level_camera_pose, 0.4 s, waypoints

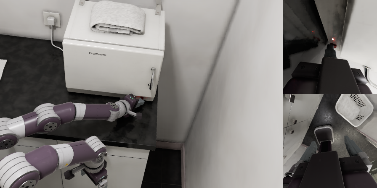R -46 1158 575, 0 100 0, 67 0 -75, 94. L 135 1246 1040, 61 43 66, 30 -90 31, 0. Camera 2221, 8 75 66, 99 -11 0
R489790394500600500567500425094 L534812510561543566530410531000

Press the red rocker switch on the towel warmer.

L529808500562543566530410530038
